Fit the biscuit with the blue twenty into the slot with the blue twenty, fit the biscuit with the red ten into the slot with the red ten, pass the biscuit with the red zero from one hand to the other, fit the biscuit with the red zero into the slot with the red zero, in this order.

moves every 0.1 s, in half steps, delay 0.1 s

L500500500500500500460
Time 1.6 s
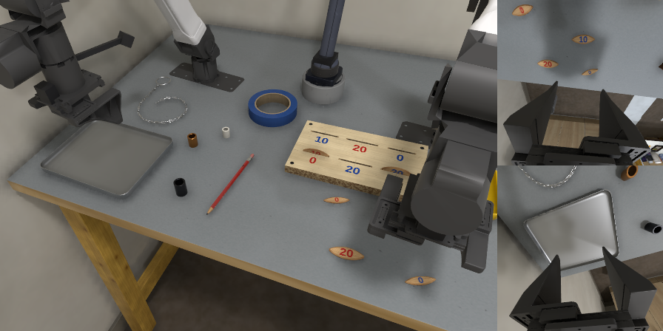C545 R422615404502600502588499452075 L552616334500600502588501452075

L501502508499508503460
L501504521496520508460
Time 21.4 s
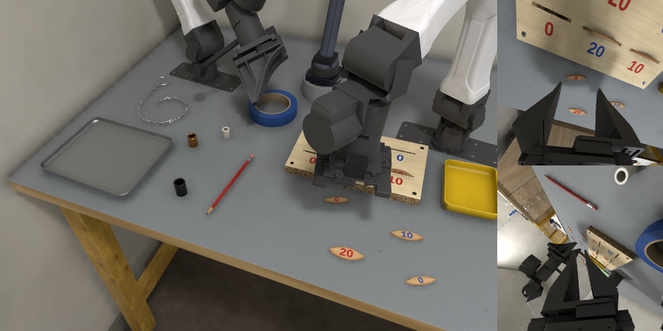C545 R498614411539552424513579560016 L535629370501600501598499478062

R553512511482462515500 L485534493502476493500
R538512510487472511500 L496536499502486493500
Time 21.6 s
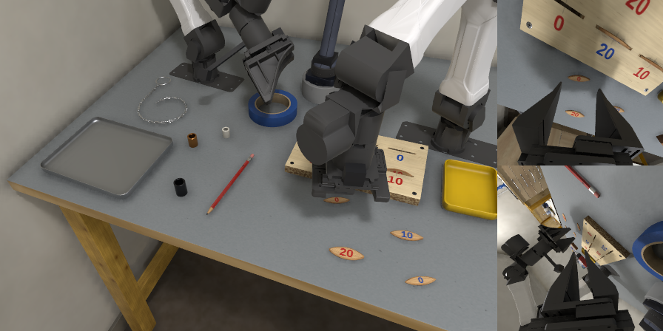C545 R504614412547549427500583555016 L533632369503600502599497488062

R520510508 L503532501
R510508505498492505500 L506528504502498495500
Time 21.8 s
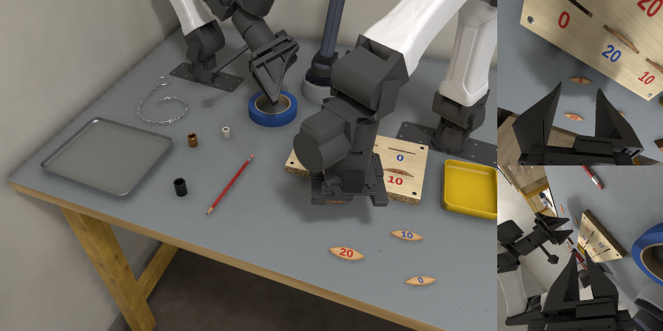C545 R507615412551547428494585552016 L532634369504600503600496491062

hold
L505514502501498496500
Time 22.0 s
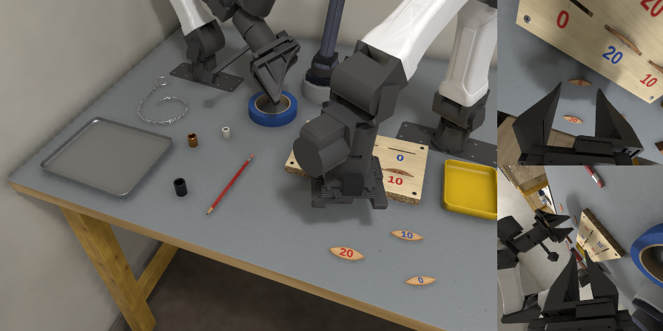C545 R507615412551548429492585551016 L532635369504600503600496491062

hold
hold
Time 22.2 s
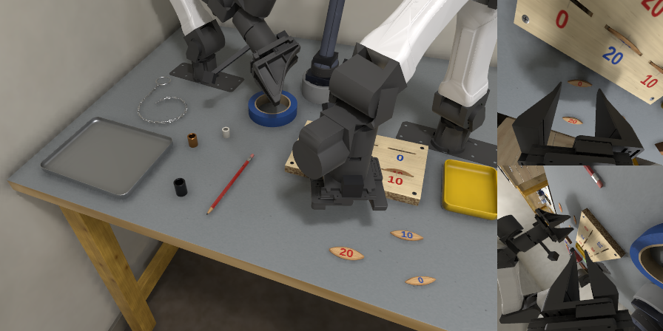C545 R507615412551548429492585552016 L532636369505600503600495492062

L503518501501496497500
L503526501502494499500
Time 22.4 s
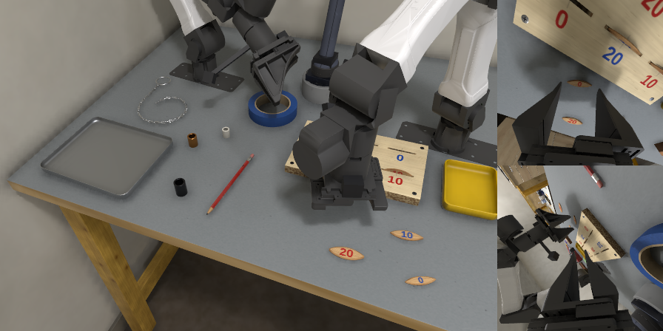C545 R507615412551548429492585552016 L533636369505600503600495492062

L503530501502494499500
L503528501
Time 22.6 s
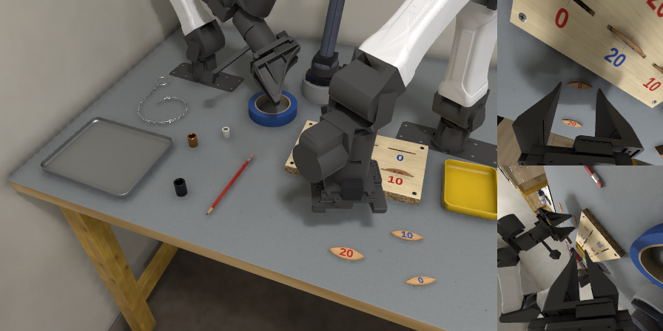C545 R507615412551548429492585552016 L533638369505600504600496493062

L503524501501496497500
L503520503
